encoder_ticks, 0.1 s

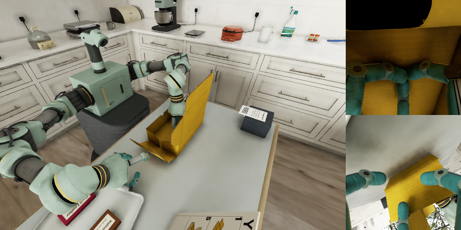R joints 117 52 -114 64 -57 104 42, 543 -292 79, 0 77 -63, -42 57 70, 56, tips 0 -36 137, 31 18 137, -31 18 137. L joints 109 13 -92 83 -114 104 67, 550 -3 11, 20 -8 -98, 86 49 13, 4, tips 0 13 130, 7 1 125, -9 -5 129. Torso joints 76. Base. Camera 812 -484 555, -41 64 -64, 84 54 -1
3375,2641,751,2776,1395,3233,2522,56,0,-36,137,31,18,137,-31,18,137,3283,2195,998,2998,752,3227,2812,4,0,13,130,7,1,125,-9,-5,129,76,0,0,2048

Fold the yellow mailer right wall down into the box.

3376,2632,728,2768,1423,3219,2654,56,0,-36,137,31,18,137,-31,18,138,3261,2199,996,3015,739,3205,2835,10,0,14,132,11,-6,132,-11,-7,131,76,0,0,2048
